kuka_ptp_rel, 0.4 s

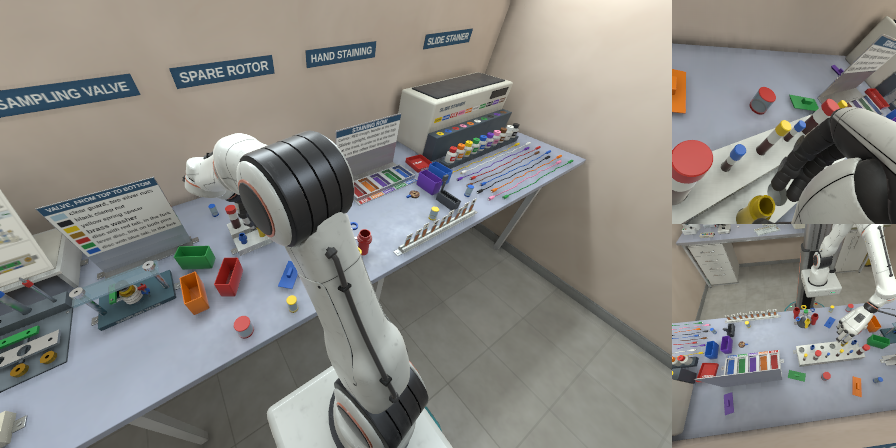R joints -11 21 99 -61 65 78, 673 1 102, -1 0 -100, 49 -87 -1, 37, tips 31 37 177, 30 95 178, 6 95 178, -14 57 94, -31 55 84. Torso joints 433. Base. Head -32 45. Camera 11 114 702, 60 -37 -70, -52 -85 0

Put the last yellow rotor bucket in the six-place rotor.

PTP_REL {A1 -0.16, A2 0.66, A3 0.73, A4 -0.80, A5 -1.07, A6 1.98}
GRIP(36.9)
